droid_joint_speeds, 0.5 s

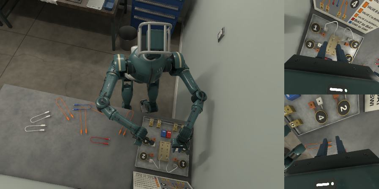R joints 96 25 -89 73 94 -93 -17, 553 -126 981, 1 2 -100, 91 -41 0, 27. L joints 95 18 -82 59 77 -82 33, 663 115 1022, 37 -5 -93, -14 -99 0, 30. Torso joints 359. Base. Camera 740 -279 2203, -39 17 -91, 14 98 12

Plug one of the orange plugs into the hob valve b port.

[0.09, 0.04, -0.17, 0.21, -0.05, -0.19, -0.36, 0.76, 0.00, 0.00, 0.00, 0.00, 0.00, 0.00, 0.00, 0.73, -0.002, 0.000, 0.000, 0.000]
